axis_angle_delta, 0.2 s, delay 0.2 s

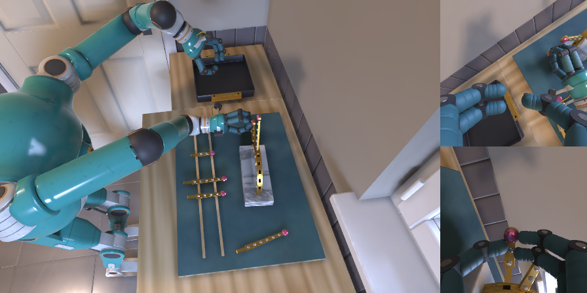R 696 96 108, 100 -8 1, -3 -16 99, 9, tips 0 -16 130, 12 13 130, -12 7 131. L 598 227 261, 64 -1 -77, -44 -82 -36, 18, tips 0 18 130, 12 -17 131, -12 -17 131. Base. Camera 538 -531 853, 4 59 -81, 100 -10 -2

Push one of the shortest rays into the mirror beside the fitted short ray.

right position: 0.1 -1.5 -0.5; rotation: 0.30 0.64 0.71 0.7; gripper: 0.0; thumb: 0.0 0.6 -0.4; index: 0.0 -0.3 -0.1; middle: 0.0 -0.6 -0.4
left position: 0.0 0.0 0.0; gripper: 1.8; thumb: 0.0 0.1 0.0; index: 0.0 0.0 0.0; middle: 0.0 -0.1 0.0
base: 0.0 0.0 0.0
